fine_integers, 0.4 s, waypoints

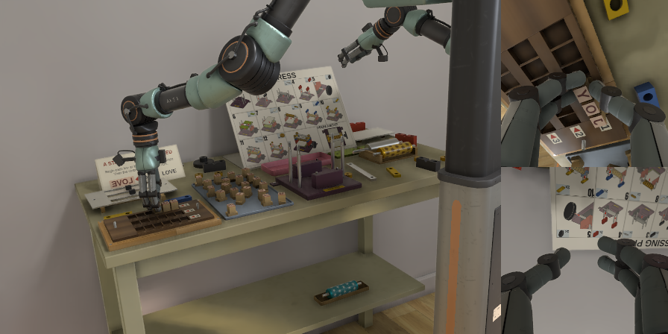R 454 -242 298, 82 -1 -58, 2 100 1, 29, tips 0 -24 146, 12 22 147, -12 22 147. L 448 504 40, -5 2 -100, 72 -69 -5, 7, tips 0 13 145, 12 -7 144, -12 -14 147. Base. Camera -606 1045 479, 74 -60 -30, -64 -76 -7
45399,-24177,29829,279,21868,13,2866,0,-2390,14554,1152,2186,14679,-1152,2186,14679,44806,50435,3981,-28468,-12244,596,665,0,1311,14481,1152,-698,14419,-1151,-1430,14685,0,0,0

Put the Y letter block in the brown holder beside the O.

45423,-24150,29826,296,21898,49,2898,0,-2366,14579,1152,2222,14688,-1151,2222,14688,45043,49944,6026,-28466,-12245,596,1325,0,1558,14479,1152,-1102,14420,-1151,-1692,14687,-43,29,0
